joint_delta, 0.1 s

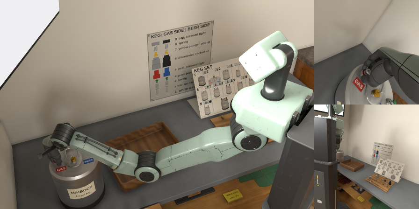R joints -36 54 70 -26 -96 39, 733 382 1025, 0 1 -100, 98 -21 0, 18, tips 19 36 149, 31 72 150, 8 74 150, -13 51 68. Torso joints 590. Base. Camera -234 819 2115, 51 -58 -64, -76 -64 -3

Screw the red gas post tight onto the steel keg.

R477549395417457676485t502515496i498492497m500494497r500501499 B500500500
